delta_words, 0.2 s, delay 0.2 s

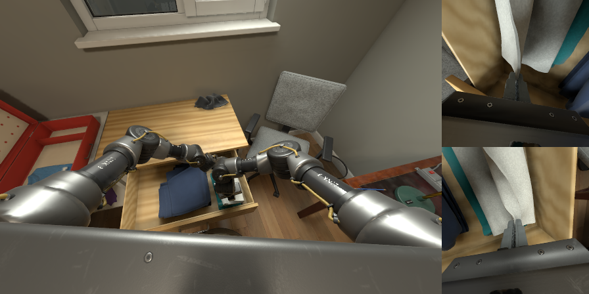R 62 797 254, 21 97 11, 95 -23 21, 4. L 2 792 444, 34 83 44, -92 40 -5, 3. Base. Head 3 54. Camera 890, 0 81 58, 100 0 0

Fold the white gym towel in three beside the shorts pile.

R left 19 down 17 near 5 tipaway 1 tipright 3 close 2 L left 23 down 25 near 5 tipaway 1 tipleft 1 open 1 B500500500 E499500
